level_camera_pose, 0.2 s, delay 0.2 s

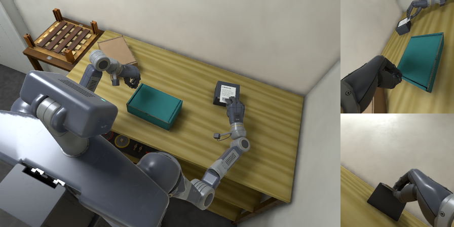R 352 972 688, -5 45 89, -3 -89 45, 0, tips 15 41 124, 20 53 126, 4 53 125, -12 50 122, -27 49 110. L -115 920 724, 5 100 2, -91 5 -41, 0, tips 15 -41 124, 21 -51 126, 4 -50 125, -13 -51 122, -28 -53 109. Base. Camera 1053, 6 85 53, 100 -7 0
R588743422495545589497411545000t500500500i500500500m500500500r500500500l500500500 L471730431505600502409505459000t500500500i500500500m500500500r500500500l500500500 B500500500

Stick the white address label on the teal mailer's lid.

R587742420495545589498411545000t503518493i499486494m501495498r501495497 Lt501496500i500503499
